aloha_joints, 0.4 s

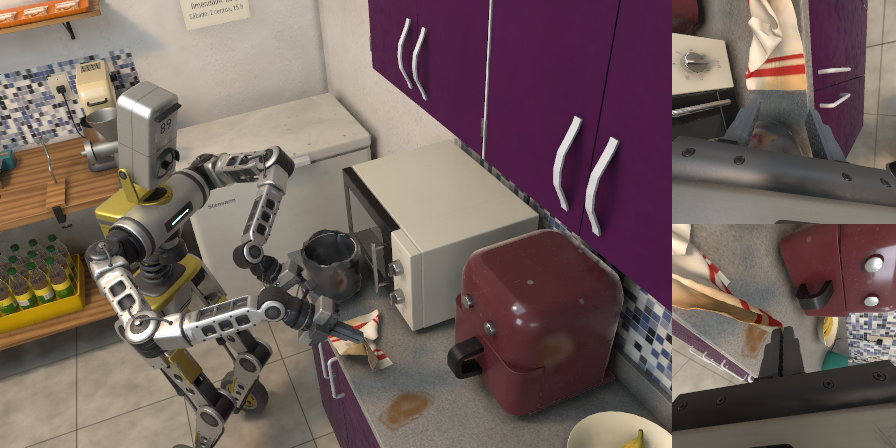R joints 84 34 -72 67 -108 46 -81, 713 -172 175, 74 35 -57, 52 24 82, 2. L joints 110 -3 -113 87 -106 81 23, 510 -35 98, 60 22 -77, -72 -26 -64, 55. Torso joints 390. Camera 1153 -992 1163, -39 71 -59, 90 42 -10
[1.916, -0.061, -1.964, 1.519, -1.857, 1.422, 0.397, 0.50, 1.465, 0.599, -1.264, 1.177, -1.877, 0.808, -1.420, 0.02, 0.390]

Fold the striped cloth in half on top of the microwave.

[1.779, -0.188, -2.095, 1.370, -1.989, 1.413, 0.542, 0.50, 1.465, 0.600, -1.264, 1.177, -1.876, 0.807, -1.421, 0.04, 0.390]
